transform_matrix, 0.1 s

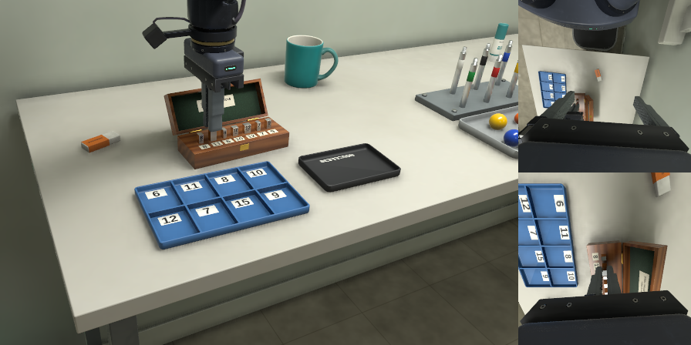R 538 -5 61, 0 0 -100, -5 100 0, 8. L 356 125 305, 0 0 -100, 0 100 0, 110. Camera 253 -670 416, 42 74 -53, 89 -46 5
right matrix: -0.999 -0.052 0.002 0.538 -0.052 0.999 -0.003 -0.005 -0.002 -0.003 -1.000 0.061; gripper: 0.008
left matrix: -1.000 0.000 -0.002 0.356 0.000 1.000 0.000 0.125 0.002 0.000 -1.000 0.305; gripper: 0.110

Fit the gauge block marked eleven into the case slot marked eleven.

right matrix: -0.999 -0.052 0.002 0.538 -0.052 0.999 -0.003 -0.005 -0.002 -0.003 -1.000 0.057; gripper: 0.000
left matrix: -1.000 0.000 -0.001 0.357 0.000 1.000 0.000 0.125 0.001 0.000 -1.000 0.305
